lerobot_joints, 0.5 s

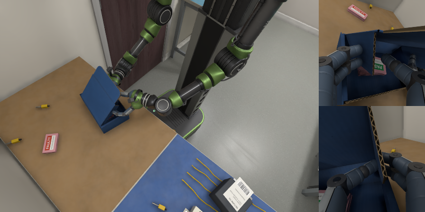R joints 2 1 48 134 -56 -53, 585 -180 897, 100 -9 1, -9 -99 -9, 0, tips 0 3 140, 12 16 145, -12 18 145. L joints -10 -3 74 99 -56 15, 560 0 930, 78 -46 -42, -29 -87 40, 29, tips 0 24 146, 12 -23 147, -12 -22 146. Torso joints 776. Base. Camera 706 397 1620, -39 -34 -85, -76 64 10
{"right_j1.pos": 2.0, "right_j2.pos": 0.9, "right_j3.pos": 47.8, "right_j4.pos": 133.6, "right_j5.pos": -56.1, "right_j6.pos": -53.5, "right_grip.pos": 0, "right_thumb_x.pos": 0.0, "right_thumb_y.pos": 3.2, "right_thumb_z.pos": 139.8, "right_index_x.pos": 11.5, "right_index_y.pos": 15.6, "right_index_z.pos": 145.0, "right_middle_x.pos": -11.5, "right_middle_y.pos": 18.4, "right_middle_z.pos": 145.1, "left_j1.pos": -10.0, "left_j2.pos": -3.1, "left_j3.pos": 74.2, "left_j4.pos": 98.6, "left_j5.pos": -56.2, "left_j6.pos": 14.9, "left_grip.pos": 23, "left_thumb_x.pos": 0.0, "left_thumb_y.pos": 23.7, "left_thumb_z.pos": 145.5, "left_index_x.pos": 11.5, "left_index_y.pos": -22.9, "left_index_z.pos": 146.6, "left_middle_x.pos": -11.5, "left_middle_y.pos": -22.4, "left_middle_z.pos": 146.3, "t1.pos": 776.2, "forward.pos": 0.0, "left.pos": 0.0, "turn_left.pos": 0.0}

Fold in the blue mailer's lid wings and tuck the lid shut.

{"right_j1.pos": 2.4, "right_j2.pos": 1.4, "right_j3.pos": 46.5, "right_j4.pos": 133.1, "right_j5.pos": -57.5, "right_j6.pos": -53.8, "right_grip.pos": 0, "right_thumb_x.pos": 0.0, "right_thumb_y.pos": 18.6, "right_thumb_z.pos": 128.4, "right_index_x.pos": 11.5, "right_index_y.pos": -5.7, "right_index_z.pos": 135.9, "right_middle_x.pos": -11.5, "right_middle_y.pos": -0.4, "right_middle_z.pos": 137.6, "left_j1.pos": -8.7, "left_j2.pos": -3.9, "left_j3.pos": 75.4, "left_j4.pos": 97.5, "left_j5.pos": -57.8, "left_j6.pos": 15.7, "left_grip.pos": 23, "left_thumb_x.pos": 0.0, "left_thumb_y.pos": 24.0, "left_thumb_z.pos": 145.7, "left_index_x.pos": 11.5, "left_index_y.pos": -21.6, "left_index_z.pos": 146.6, "left_middle_x.pos": -11.5, "left_middle_y.pos": -22.5, "left_middle_z.pos": 146.2, "t1.pos": 776.0, "forward.pos": -0.1, "left.pos": 0.0, "turn_left.pos": 0.0}
